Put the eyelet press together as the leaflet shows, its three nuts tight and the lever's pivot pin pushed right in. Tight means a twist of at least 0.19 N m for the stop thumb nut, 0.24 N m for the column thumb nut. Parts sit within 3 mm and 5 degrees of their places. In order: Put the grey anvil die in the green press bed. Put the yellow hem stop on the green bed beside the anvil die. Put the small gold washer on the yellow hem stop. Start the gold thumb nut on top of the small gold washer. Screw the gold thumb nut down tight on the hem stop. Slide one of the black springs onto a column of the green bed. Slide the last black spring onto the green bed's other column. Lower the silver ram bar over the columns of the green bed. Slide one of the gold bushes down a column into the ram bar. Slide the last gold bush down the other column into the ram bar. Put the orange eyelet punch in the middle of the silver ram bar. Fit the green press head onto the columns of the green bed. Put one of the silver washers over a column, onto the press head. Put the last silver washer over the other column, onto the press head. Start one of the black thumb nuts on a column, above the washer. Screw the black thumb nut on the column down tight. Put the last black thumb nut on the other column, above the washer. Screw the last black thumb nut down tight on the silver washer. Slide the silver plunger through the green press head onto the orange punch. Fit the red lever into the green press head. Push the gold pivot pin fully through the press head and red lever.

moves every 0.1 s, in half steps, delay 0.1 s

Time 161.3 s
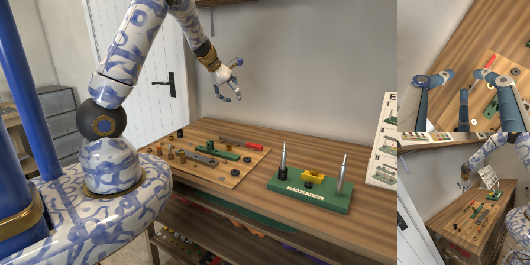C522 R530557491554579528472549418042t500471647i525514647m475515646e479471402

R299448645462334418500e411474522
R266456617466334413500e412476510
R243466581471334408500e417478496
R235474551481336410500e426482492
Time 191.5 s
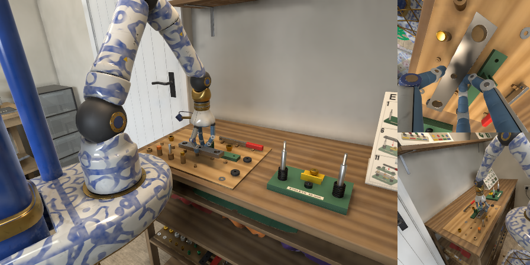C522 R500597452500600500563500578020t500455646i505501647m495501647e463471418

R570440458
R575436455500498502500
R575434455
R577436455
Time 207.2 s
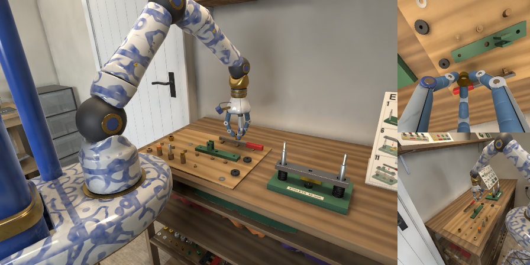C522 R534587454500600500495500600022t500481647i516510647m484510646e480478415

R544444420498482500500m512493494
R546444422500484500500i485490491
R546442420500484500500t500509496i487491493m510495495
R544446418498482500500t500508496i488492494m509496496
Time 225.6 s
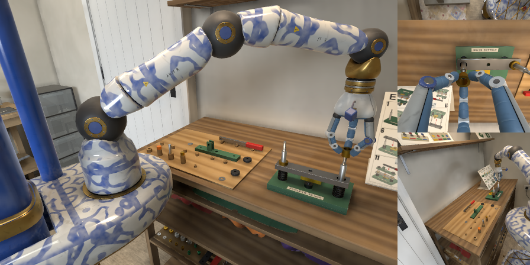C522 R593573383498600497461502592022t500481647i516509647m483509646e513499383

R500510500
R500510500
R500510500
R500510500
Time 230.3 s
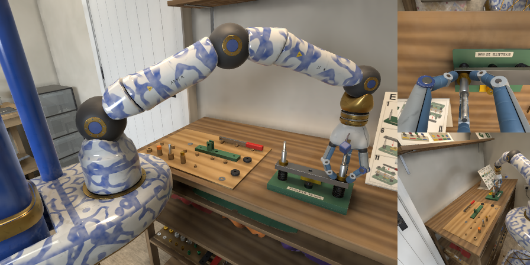C522 R593592383499600497461502592030t500477646i520511647m480512646e516505383

Ri507504500m497501500
Ri505503500
Rm499500500
hold
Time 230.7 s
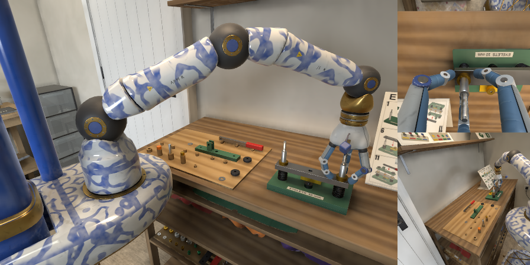C522 R593592383499600497461502592040t500473646i527515647m477513646e516505383

R500494500i500501500
R500478498i499500500
R500460498i498499500
R500436500i497498500
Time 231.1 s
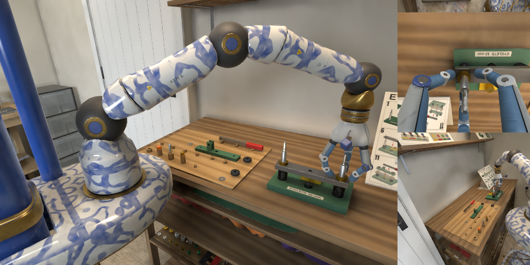C522 R593589383499600497461502592041t500473646i526516647m476514646e516504383

R497418503
R484412509
R467416519
R441446536
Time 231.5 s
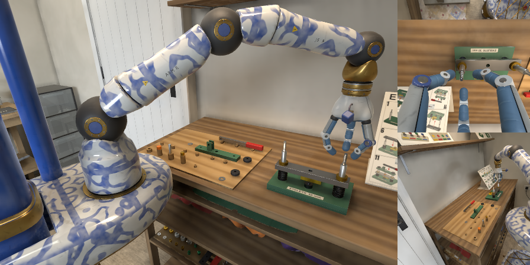C522 R590569385499600498461502592039t500473646i524514647m476514646e510494384

R420476550
R410490554
R409494554
R409496554
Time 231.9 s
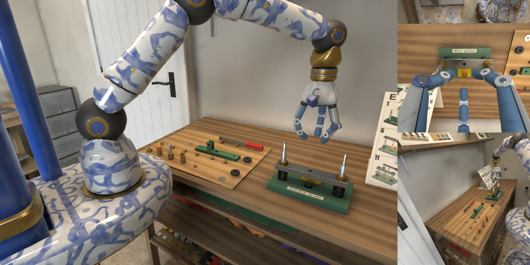C522 R571566396500600498461502592039t500473646i524514647m476514646e494478388

R408498556
R408504556502502502500
R408508556
R410512554
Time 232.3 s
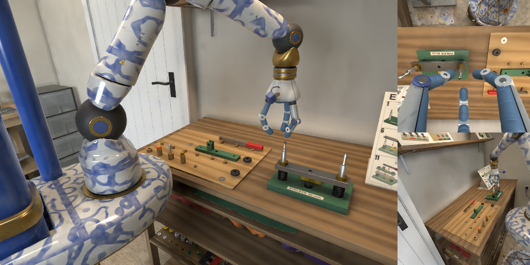C522 R551566408500600498462501592039t500473646i524514647m476514646e480468390

R410518554
R410520554
R410520554
R411520552
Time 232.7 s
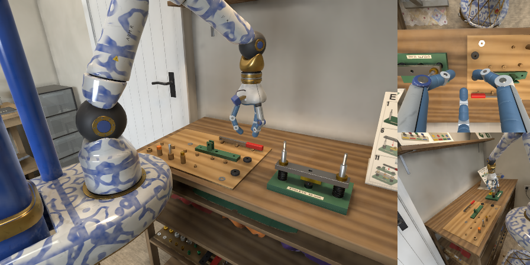C522 R531571420500600498462502592039t500473646i524514647m476514646e470464392

R411520552502500500500
R411520552
R411520552
R413520553
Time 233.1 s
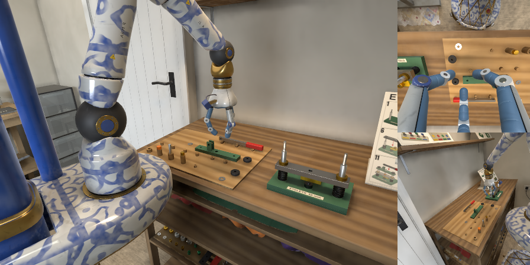C522 R514575430500600499462501592039t500473646i524514647m476514646e463462392

R413520553
R411520552
R410520554
R412520555502502500500
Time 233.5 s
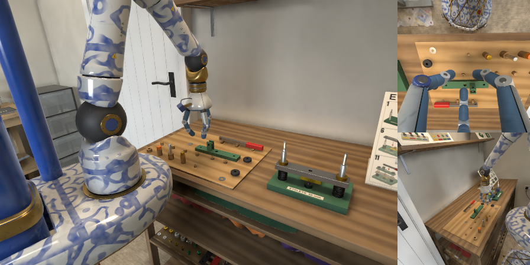C522 R492580443500600499462501592039t500473646i524514647m476514646e457461396

R411520552
R411520552
R413520553
R411520552
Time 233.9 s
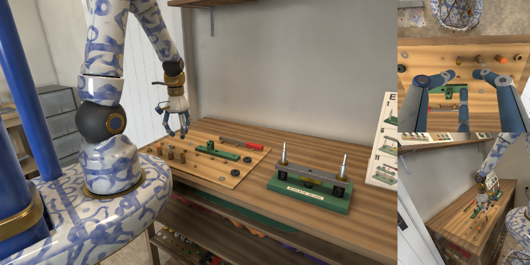C522 R472584455501600499462501593039t500473646i524514647m476514646e454462403

R413522551
R425534545
R443542535e487520550
R462540524
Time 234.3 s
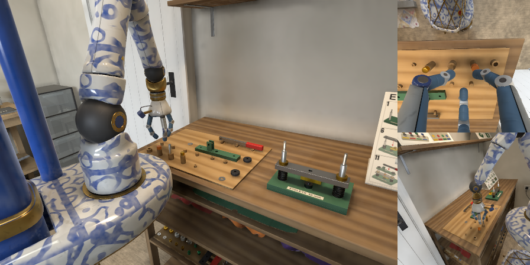C522 R456592465501600499462501593039t500473646i524514647m476514646e451466413

R477532513
R490516506
R498504502
hold
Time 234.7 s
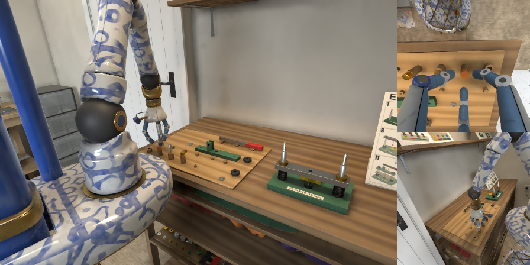C522 R453596466500600499462501593039t500473646i524514647m476514646e450468418

hold
R500512500t500503500i497498500m503498500
R498524502502502500500t500504499i495497498m505497498
R498526502t500514495i483490492m517490492
R500524500t500502499i497498499m503498499
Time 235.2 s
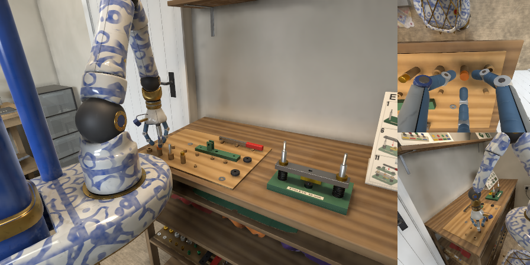C522 R452599467500600500463500593030t500476646i520511645m480511645e451470421

Rt500509496i488493495m511493495
R500504500t500494503i508505505m492505505
Rt500494503i509505505m491506505
Rt500493504i511506505m490507505
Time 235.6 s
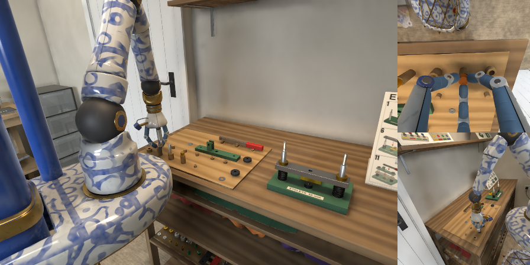C522 R452602467500600500463500593017t500482644i514508644m486508643e451471422

Rt500500501i500500501m500500501
Rt500505500i494497499m506496499
Rt500507500i493496499
Rt500506500i494496499m506497499
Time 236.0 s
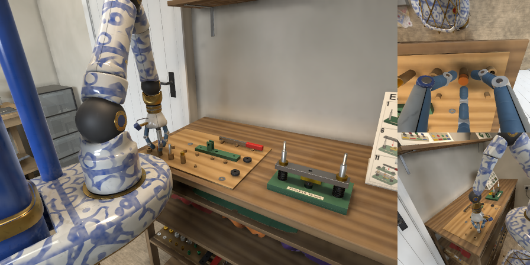C522 R452602467500600500463500593029t500478647i519511648m481511647e451471422

Rt500506500i495497500m505497500
Rt500506500i495497500m504498500
Rt500503499i497499499m502499499
Rt500506496i492496495m507496495
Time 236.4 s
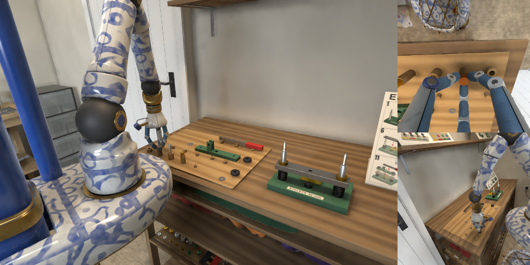C522 R452602467500600500463500593017t500484648i514508648m486508647e451471422

Rt500510494i487492492m512493493
Rt500511494i486491491m514492492
hold
Ri487492492
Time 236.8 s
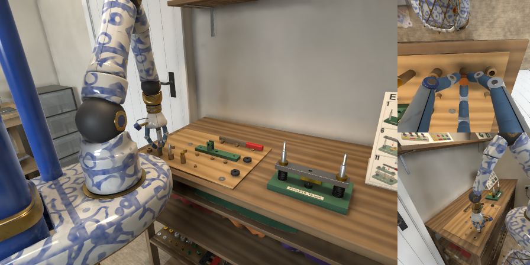C522 R452602467500600500463500593015t500485646i513508646m486508646e451471422

R500496500
R500480500
R502462498
R506440493
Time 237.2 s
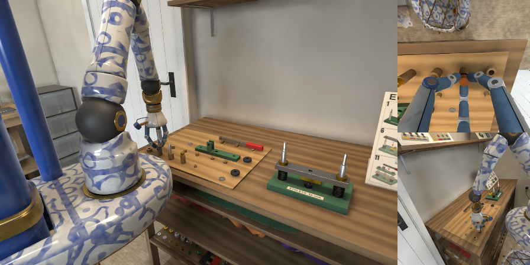C522 R452599467500600500463500593014t500485646i513508646m487508646e451469419

R512424484
R528426463
R549438443
R562458430498498502500
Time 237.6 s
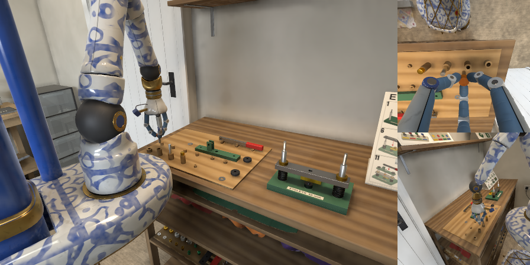C522 R455586463500600501463499593014t500485646i513508646m487508646e449463407

R569476425
R573484426
R577486427
R579488427
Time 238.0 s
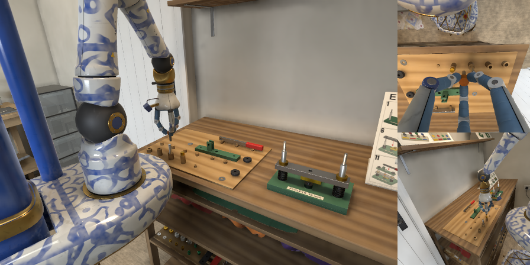C522 R472579445499600501462499593014t500485646i513508646m487508646e449459391

R581488430498500498500
R582488432
R586488435
R589488439
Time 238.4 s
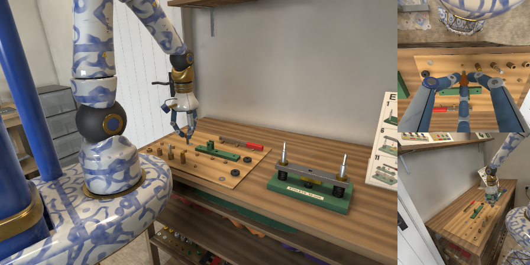C522 R490576430499600501462499593014t500485646i513508646m487508646e449458386

R590488442498498500500
R592488444
R594488445
R595488449
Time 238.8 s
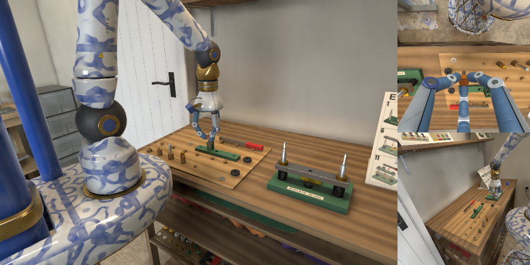C522 R509573417498600501461499592014t500485646i513508646m487508646e456459386

R596488453
R600490456
R601490458500500498500
R600488462
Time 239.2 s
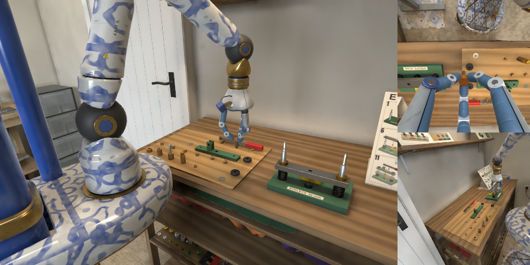C522 R528571409498600500461499592014t500485646i513508646m487508646e465462388

R601488467498498498500
R603490469
R603494469
R596516474
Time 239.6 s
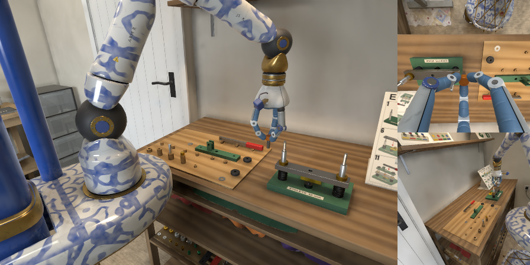C522 R550568401498600500460499592014t500485646i513508646m487508646e479468390

R588540480501500496500
R577554486e568556509
R564554487
R549544492
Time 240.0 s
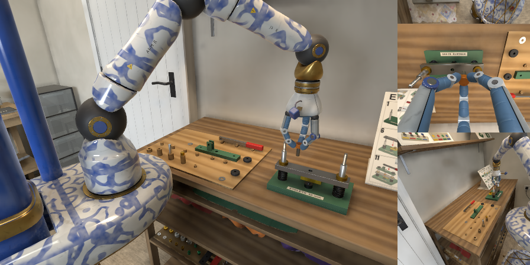C522 R569575397499600500460499592014t500485646i513508646m487508646e495479391

R534532495500500498500
R517516498
hold
R500500500
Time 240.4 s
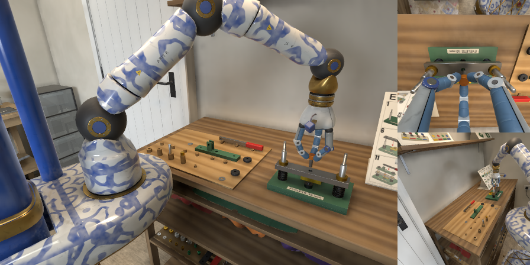C522 R577582395499600500460499592014t500485646i513508646m487508646e503487391

hold
hold
R500504500
R498508498i488491492
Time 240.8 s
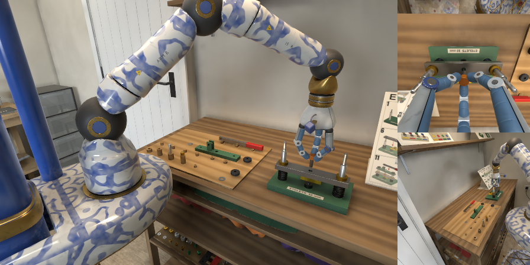C522 R577582395500600500460499592014t500485646i513508646m487508646e503487391

R498510498
R500510498
R500508500
R500506500
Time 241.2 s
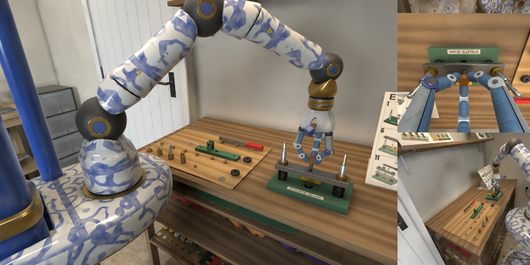C522 R577585395500600500460499592014t500485646i513507646m487508646e503488391

R498506500
R500508500
R500508500
R500508500
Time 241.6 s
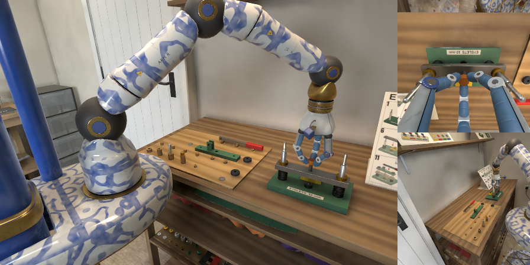C522 R577587395499600500460499592014t500485646i513507646m487508646e504488391

R500510500
R500510500
R500510500
R500508500
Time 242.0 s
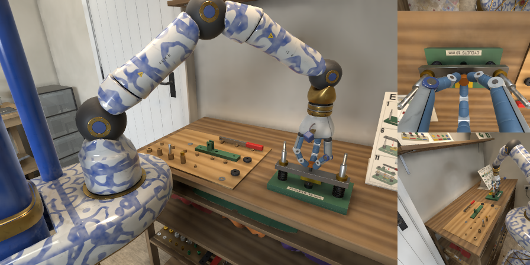C522 R577589395500600500460499592014t500485646i513507646m487508646e504489391

R500510500
R500510500
R500508500
R500506500
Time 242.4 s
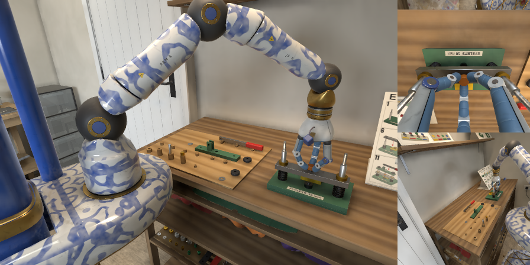C522 R577591395500600500460499592014t500485646i513507646m487508646e505490391

R500506500
R498506500
hold
R500498500
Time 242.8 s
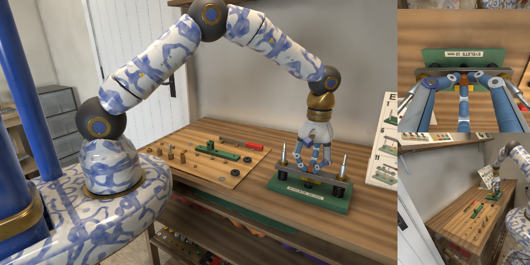C522 R577592395500600500460500592014t500485646i514507646m487508646e506490391

hold
R500500500i487492493
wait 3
Rt500506497i492495496m508496496
Rt500501499i499499499m501499499
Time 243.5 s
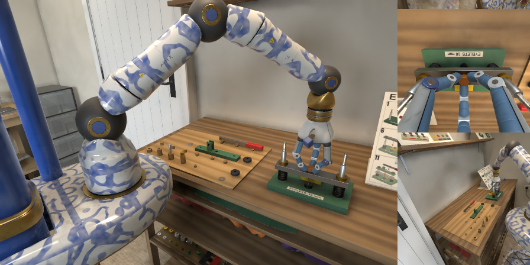C522 R577592395500600500460500592015t500485646i514508646m487508646e506490391

Rt500499500i501500500m499500500
Rt500499500i501501500m499501500
Rt500498500i501501500m499501500
Rt500497500i502501500m498501500
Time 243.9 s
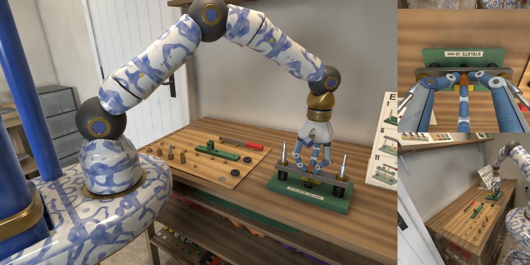C522 R577592395500600500460500592018t500484646i515509647m485509646e506490391

Rt500491500i507504500m494503500
Rt500489500i510506500m492504500
Rt500490500i507504500
Rt500493500m496502500
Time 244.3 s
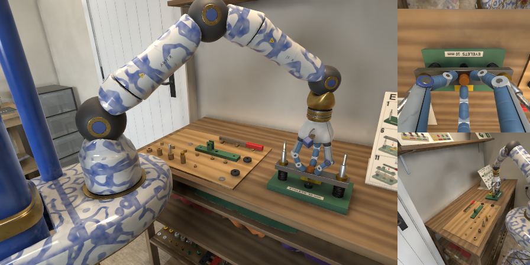C522 R577592395500600500460499592032t500476646i521512646m480512646e506490391

Rt500498500m498501500
Rt500501500
Rt500500501
Rt500505498i492495497m508495497
R500492500t500511496i485491494m515491494
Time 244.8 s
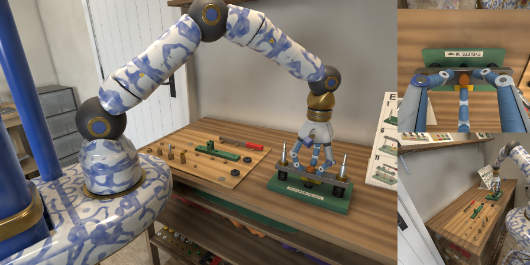C522 R577592395500600500460500592037t500472646i523513646m478513646e506490391

R500476500t500500501i502501501m498501501
R497456503t500496502
R497436512500504500500
R496424528500508500500
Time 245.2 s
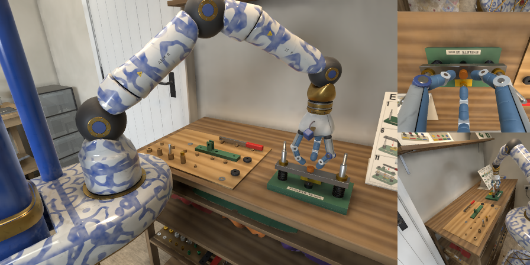C522 R577585396500600500461500592036t500473646i522512646m479513646e504488391

R489428549500514502500i501501500
R483446570500520502500
R475478587500524500500
R467504595500528500500
